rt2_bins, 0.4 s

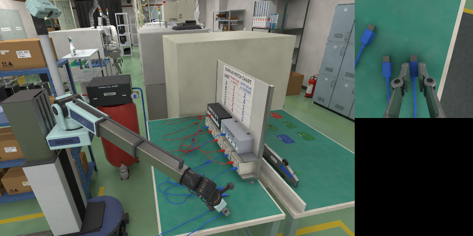R 814 -621 27, 47 15 -87, 31 -95 0, 14. Base. Camera 505 -1264 861, 14 89 -44, 98 -18 -4

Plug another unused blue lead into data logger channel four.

0 146 186 161 128 128 114 255 128 128 128
